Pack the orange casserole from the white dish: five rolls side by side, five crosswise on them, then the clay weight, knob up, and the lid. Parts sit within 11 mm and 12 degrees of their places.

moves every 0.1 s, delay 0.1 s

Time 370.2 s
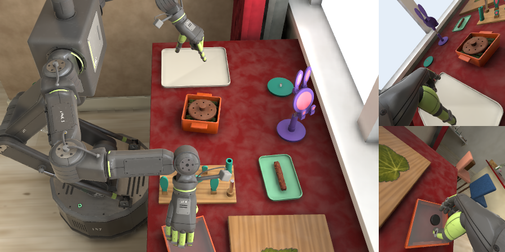C549 R499764384499600503489503401045t515517625i521577625m504577625r487577622l472579609e424712408 L501754560500600500410500544070t515512623i515398625m506456574r490460566l479461560e465704648

R499507500498500500500
R499516500497500500500
R500518500
R500515500499500499500
R499508501
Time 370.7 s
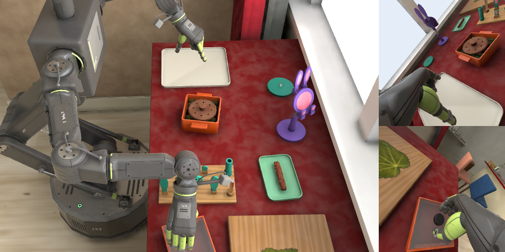C549 R499771384500600500489500401045t515517625i521577625m504577625r487577622l472579609e424714408 L501754560500600500410500544070t515512623i515398625m506456574r490460566l479461560e465704648

hold
hold
Rt500507500i500495501m500495501r500493500l500494500
Rt500513500i500489501m500489501r500487500l500488500
Rt500512500i500488500m500488500r500487500l500488500
Rt500511500i500491500m500488500r500494499l500489500
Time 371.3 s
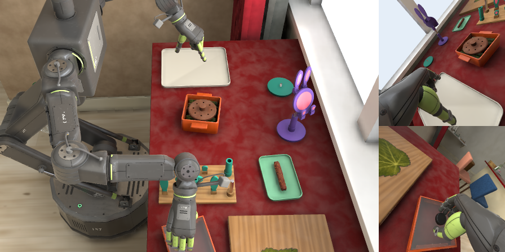C549 R499772384500600500489500401030t515525625i521569626m504570626r487568622l472571609e424714408 L501754560500600500410500544070t515512623i515398625m506456574r490460566l479461560e465704648

Rt501504498i500498499m500501499l500498500
Rt501513495i499494497m501501498
Rt502521492i499490496m501499497
hold
Rt502519494i499486496m500494498r500498500l500498500
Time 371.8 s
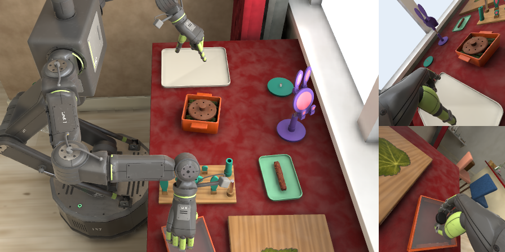C549 R499772384500600500489500401024t515529623i521568625m504568624r487565621l472567609e424714408 L501754560500600500410500544070t515512623i515398625m506456574r490460566l479461560e465704648

Rt502518495
hold
Rm500494499
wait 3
R499496501
hold
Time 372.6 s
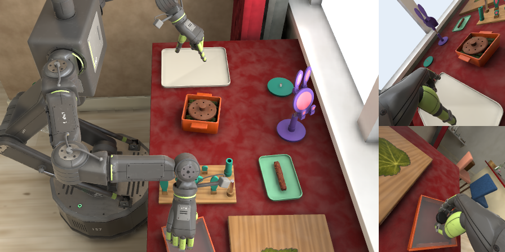C549 R499772384500600500489500401023t515529624i521568625m503567625r487563621l472565609e424714408 L501754560500600500410500544070t515512623i515398625m506456574r490460566l479461560e465704648

R499496501
hold
hold
R499482501
R500467501500498500500
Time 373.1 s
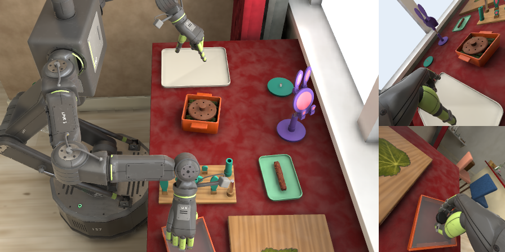C549 R499771384500600500489500401023t515529624i521568625m503567625r487563621l472565609e424714408 L501754560500600500410500544070t515512623i515398625m506456574r490460566l479461560e465704648

R502453501500490500500
R504444502499482500500
R506440509499477500500
R508442519500475500500
R508449532500476500500t501519494i500485496m501494498r500498500l501498500
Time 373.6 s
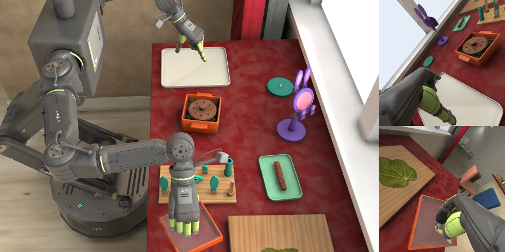C549 R501745386500600500517500401022t515530624i521567625m504566625r487563621l472565609e421709407 L501754560500600500410500544070t515512623i515398625m506456574r490460566l479461560e465704648

R507457543499478500500e501490501
R507467551499482500500e508489503
R506475555500486500500e511490504
R505483558500489500500
R505487560500491500500t504519494i499485496m500498499
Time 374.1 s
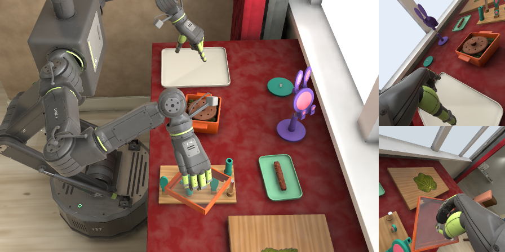C549 R506727411500600499550500413020t513530624i522567625m504563624r487561621l473563609e426704409 L501754560500600500410500544070t515512623i515398625m506456574r490460566l479461560e465704648

R504491561500493500500
R504494560501494500500
R503498560501494500500
R503501561500493500500e525482516
R503504560500492500500t505520494e523474519
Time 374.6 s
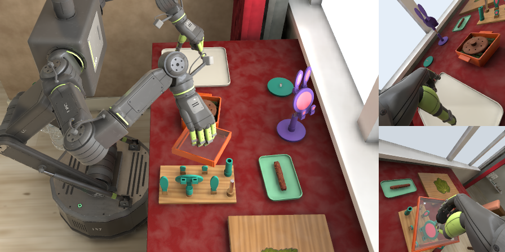C549 R509725444500600500561500421020t513530624i522566625m504564625r487561621l473563609e440698416 L501754560500600500410500544070t515512623i515398625m506456574r490460566l479461560e465704648

R503507559500492500500e523475521
R503514557500491500500e525484522
R504520554500489500500e526493522
R504528549500487500500
R503534543500486500500
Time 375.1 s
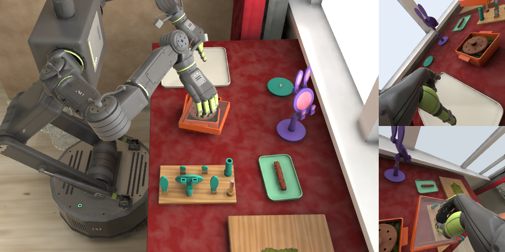C549 R511734476500600499575499434020t514530624i522567626m504563624r487561621l473563609e453691428 L501754560500600500410500544070t515512623i515398625m506456574r490460566l479461560e465704648

R502536533501487500500
R501532521501489500500
R500518510500493500500
R499504503
hold
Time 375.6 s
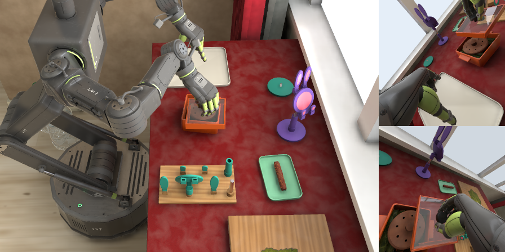C549 R512750489500600499586500449020t514530624i522567626m504563624r487561621l473563609e459697431 L501754560500600500410500544070t515512623i515398625m506456574r490460566l479461560e465704648

hold
Rt505519493
hold
hold
hold
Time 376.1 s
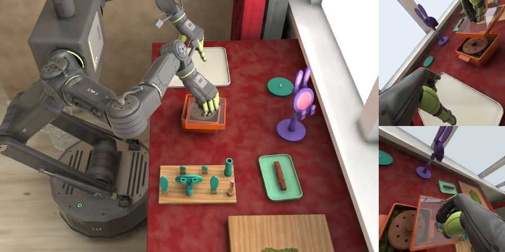C549 R512750489500600500586500449020t515530624i522567626m504562624r487561621l473563609e459697431 L501754560500600500410500544070t515512623i515398625m506456574r490460566l479461560e465704648

R499498499
R499499499
hold
hold
hold
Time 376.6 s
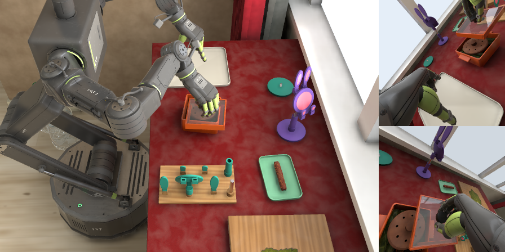C549 R512750489500600500586500449020t516530624i522567626m504562624r487561621l473563609e459697431 L501754560500600500410500544070t515512623i515398625m506456574r490460566l479461560e465704648

R496498513501500500500
R493499526502501501500t503518494i498484495
R491500535502501502500
R492501535502502502500
R495507524503501502500
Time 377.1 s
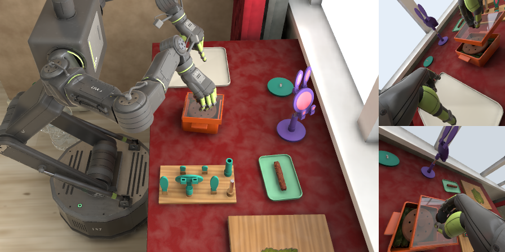C549 R510751500497600503586503448020t516530624i521567626m504563624r487561621l473563609e466697440 L501754560500600500410500544070t515512623i515398625m506456574r490460566l479461560e465704648

R498511510504500502500i500485496m500497498
R500510501503500502500
R501505497
R501502496t502518494i499484495
R502499496499500499500
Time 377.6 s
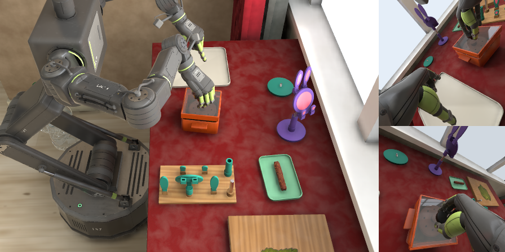C549 R509757505494600507585508448020t516530624i522567626m504562623r487561621l473563609e467700441 L501754560500600500410500544070t515512623i515398625m506456574r490460566l479461560e465704648

R501500498498500498500
R499501500497500497500
R497503502496500497500t503519494i498486496
R497504502496500497500
R497504501497500499500
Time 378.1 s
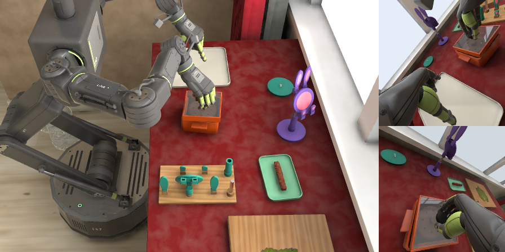C549 R510757504500600502585501447020t514530624i522566625m504562623r487561621l473563609e468699442 L501754560500600500410500544070t515512623i515398625m506456574r490460566l479461560e465704648

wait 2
R498501500500500501500m500499500
R498499500
R498497501500501500500
R497496502t504518494m501496498
R497496503500502500500
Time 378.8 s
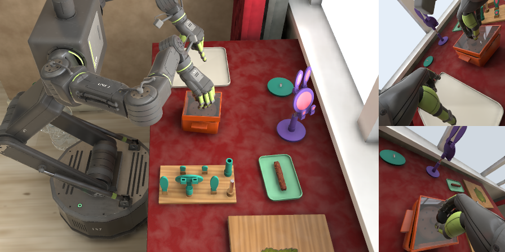C549 R510757505501600500585499447020t515530624i521566625m504564625r487561621l473563609e469699443 L501754560500600500410500544070t515512623i515398625m506456574r490460566l479461560e465704648

R497498504500503500500
R498500503501502501500
R499501500502501502500
R500502498503501503500
R500502498504500503500
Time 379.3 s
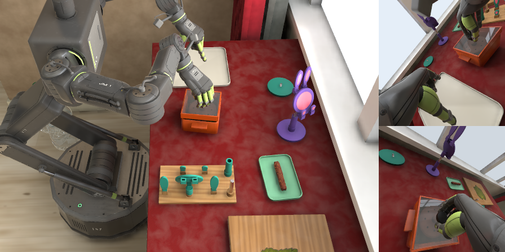C549 R509758506499600503583503444020t515530624i521566625m504564625r487561621l473563609e469700444 L501754560500600500410500544070t515512623i515398625m506456574r490460566l479461560e465704648

R499500499503500502500
R499499499
hold
hold
hold
R499501500
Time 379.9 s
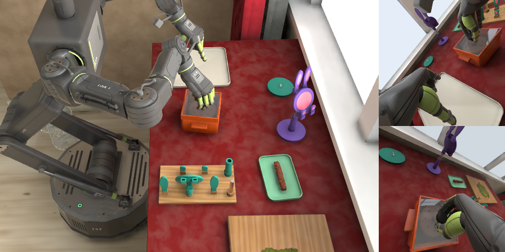C549 R509759505496600506583506444021t515530624i521566625m504564625r487561621l473563609e469701442 L501754560500600500410500544070t515512623i515398625m506456574r490460566l479461560e465704648

R499503500t504518495m500494497
hold
hold
R499500500t505520494m500494497r500499501l500499500
Rt503515496i499490498m500496498r500499500e500496501
R499499500t501505499i500496499m500499499
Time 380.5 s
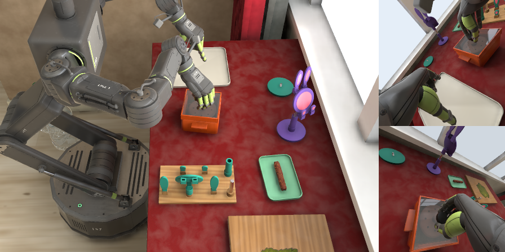C549 R510759505497600506583506444020t515529624i521566625m503563624r487560622l473562609e468700443 L501754560500600500410500544070t515512623i515398625m506456574r490460566l479461560e465704648

R498499500t500499500i500501500m500501500r500502499l500502500
Rt500497500i500503500m500503500r500505500l500504500
Rt500495500i500505500m500505500r500507500l500506500
Rt500490500i500510500m501511500r500511501l500511500
Rt500492500i499511500m501511500r500511500l500511500
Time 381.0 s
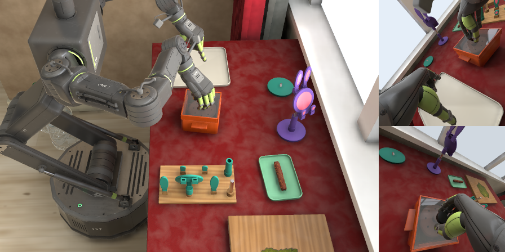C549 R509759506496600506583507444032t515523624i522571625m504569625r487568621l473569609e469700443 L501754560500600500410500544070t515512623i515398625m506456574r490460566l479461560e465704648

Rt500495500i499510500m501510500l500509500
Ri499507501l500504500
Rm500504501r500501500
R500498499t501493500i500510500m500508501r500507500l500507500
R499489500t501481500i500523498m500516500r500517501l500518498
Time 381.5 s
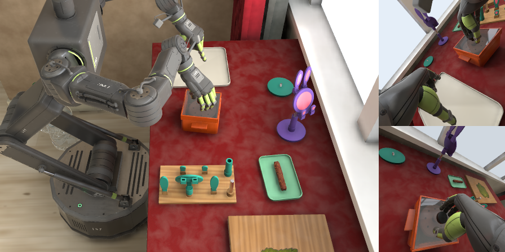C549 R509758506496600506583507444050t515517624i520583626m504581625r487577621l473579609e468699443 L501754560500600500410500544070t515512623i515398625m506456574r490460566l479461560e465704648

R497476499t501475500i500528497m500530499r500530500l500524493
R489465493499500499500t500478499i500515499m500521499
R478459485498500499500t500486498i501503500m500510500r500513499
R465462477497500498500i501497501r500504500l499506497e474470479
R458470472497500498500r500501500e466467476
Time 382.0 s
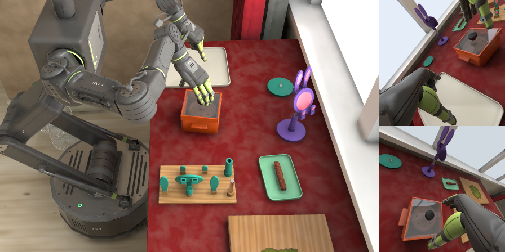C549 R501741499498600503583503444096t515488623i521603625m504607625r487607622l473600604e461689437 L501754560500600500410500544070t515512623i515398625m506456574r490460566l479461560e465704648

R463478475497500499500i500503499e468474479
R473484482498500499500
R485491491
hold
R499500500499500501500
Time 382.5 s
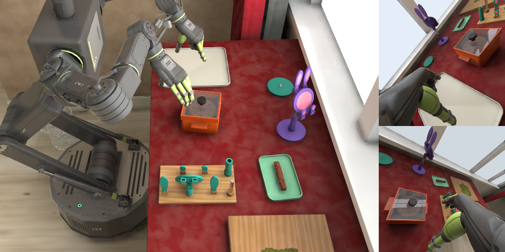C549 R489733491500600500583500444096t515488623i521606624m504606625r487607622l472604602e451682430 L501754560500600500410500544070t515512623i515398625m506456574r490460566l479461560e465704647

hold
R499499500
hold
hold
hold
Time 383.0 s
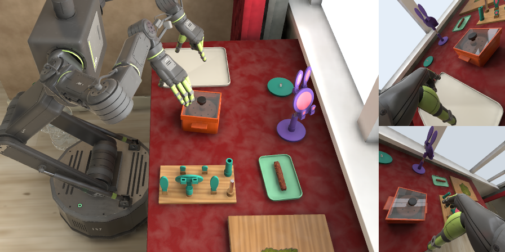C549 R489734491500600500583500444096t515488623i521606624m504606625r487607622l472604602e451682430 L501754560500600500410500544070t515512623i515398625m506456574r490460566l479461560e465704648

hold
hold
hold
hold
hold
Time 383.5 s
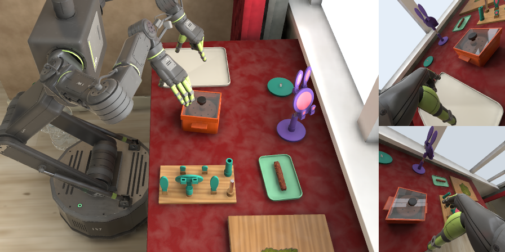C549 R489734491500600500583500444096t515488623i521606624m504606625r487607622l472604602e451682430 L501754560500600500410500544070t515512623i515398625m506456574r490460566l479461560e465704648

done
